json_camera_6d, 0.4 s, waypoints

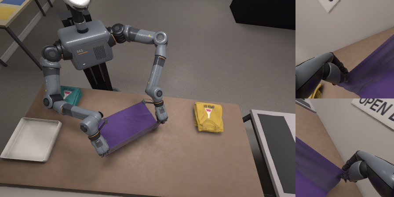R -249 316 848, -2 57 82, 53 70 -48, 0, tips 17 44 124, 24 54 126, 6 50 126, -13 48 121. L 79 158 970, -4 57 82, -47 -74 49, 0, tips 16 -39 125, 24 -51 125, 6 -50 126, -13 -48 121. Base. Camera 1085, 7 -49 -87
{"right": {"position": [-0.249, 0.316, 0.848], "rotation": [0.849, -0.424, 0.315, 0.528, 0.700, -0.481], "gripper": 0.000, "thumb": [0.017, 0.044, 0.124], "index": [0.024, 0.054, 0.126], "middle": [0.006, 0.050, 0.126], "ring": [-0.013, 0.048, 0.121]}, "left": {"position": [0.079, 0.158, 0.970], "rotation": [-0.883, 0.363, -0.298, -0.468, -0.735, 0.491], "gripper": 0.000, "thumb": [0.016, -0.039, 0.125], "index": [0.024, -0.051, 0.125], "middle": [0.006, -0.050, 0.126], "ring": [-0.013, -0.048, 0.121]}, "base": [0.000, 0.000, 0.000]}

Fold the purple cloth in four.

{"right": {"position": [-0.250, 0.314, 0.847], "rotation": [0.850, -0.423, 0.315, 0.527, 0.700, -0.482], "gripper": 0.000, "thumb": [0.021, 0.074, 0.109], "index": [0.022, 0.034, 0.117], "middle": [0.006, 0.039, 0.120], "ring": [-0.013, 0.048, 0.121]}, "left": {"position": [0.079, 0.155, 0.970], "rotation": [-0.882, 0.366, -0.298, -0.470, -0.732, 0.492], "gripper": 0.000, "thumb": [0.021, -0.072, 0.110], "index": [0.022, -0.031, 0.116], "middle": [0.006, -0.040, 0.120], "ring": [-0.012, -0.048, 0.121]}, "base": [0.000, 0.000, 0.000]}
